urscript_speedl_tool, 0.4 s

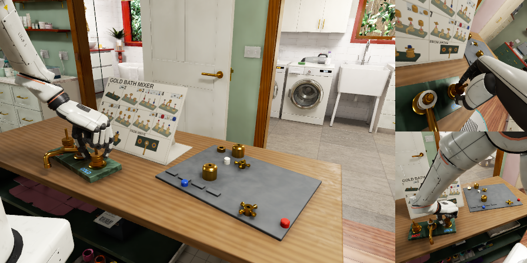R -333 392 787, 0 100 1, 99 0 12, 22, tips 16 36 176, 21 95 178, 9 64 89, -14 61 79, -31 60 72. Base. Camera 464, 1 36 93, 100 -2 0

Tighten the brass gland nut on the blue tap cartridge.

speedl(in_tool([0.000, 0.002, -0.052, 0.00, 0.00, 0.00]), a=5)
rq_move(196)
set_thumb([0.009, -0.020, 0.000])
set_index([0.003, 0.021, -0.002])
set_middle([0.000, -0.006, 0.026])
set_ring([0.001, -0.009, 0.023])
set_little([0.001, -0.007, 0.020])
set_base([0.000, 0.000, 0.000])
